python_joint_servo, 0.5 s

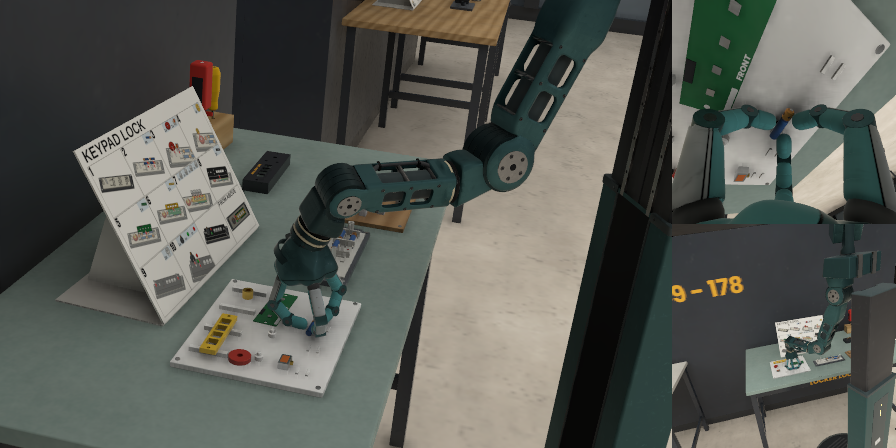R joints -11 15 74 -18 -67 -139, 476 66 12, -19 9 -98, -88 43 21, 22, tips 0 -19 136, 17 10 136, -17 10 136. Torso joints 817. Base. Camera 741 1282 744, -21 -89 -40, -98 19 9
arm.servo_j([-0.198, 0.266, 1.290, -0.318, -1.177, -2.422])
arm.gripper.move(0.022)
arm.move_thumb(0.000, -0.019, 0.136)
arm.move_index(0.017, 0.010, 0.136)
arm.move_middle(-0.017, 0.010, 0.136)
torso.move(0.817)
base.move(0.000, 0.000, 0.000)

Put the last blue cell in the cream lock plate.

arm.servo_j([-0.198, 0.265, 1.292, -0.318, -1.176, -2.421])
arm.gripper.move(0.014)
arm.move_thumb(0.000, -0.015, 0.136)
arm.move_index(0.013, 0.008, 0.136)
arm.move_middle(-0.013, 0.008, 0.136)
